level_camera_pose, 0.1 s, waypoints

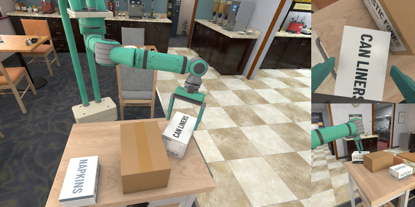R 164 520 568, -11 97 -22, -90 0 44, 128. Camera 1546, 4 59 81, 100 -7 0
R541630392489597478410500544128

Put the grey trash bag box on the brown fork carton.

R541635392489597477410500544128
